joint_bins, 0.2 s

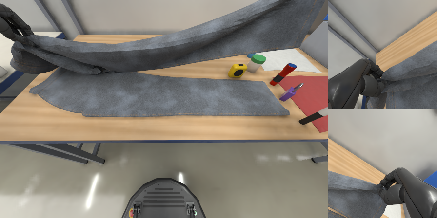R joints 139 53 -77 78 75 -86 29, 628 -360 304, 24 -2 -97, 97 -9 24, 0, tips 19 48 121, 21 61 126, 5 54 124, -13 51 122, -27 53 109. L joints 133 71 -89 89 78 -71 26, 613 449 172, 20 2 -98, -97 -11 -20, 0, tips 17 -45 121, 20 -61 125, 4 -57 125, -13 -54 122, -27 -55 109. Torso joints 101. Base. Head 0 38. Camera 224 1 350, 57 0 -83, 0 -100 0

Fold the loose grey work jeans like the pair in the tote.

128 129 128 129 128 128 128 0 128 128 128 128 128 128 128 128 128 128 128 128 128 128 128 129 129 128 129 128 127 128 0 128 128 128 128 128 128 128 128 128 128 128 128 128 128 128 128 127 128 128 128 128
